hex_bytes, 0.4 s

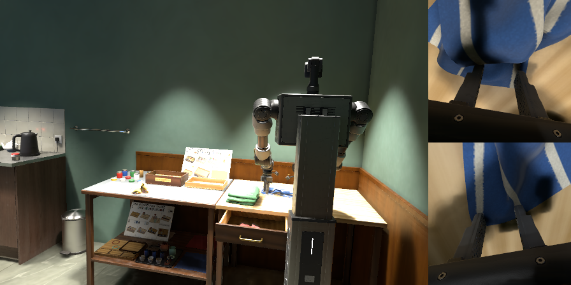R 648 604 2077, 15 99 -1, 11 0 99, 39. L 407 603 2156, -3 100 0, 16 0 -99, 41. Base. Camera 1423, 0 12 99, 100 -3 0

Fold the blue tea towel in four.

805802819800800800A4E8027FE80C800800800A08800800800
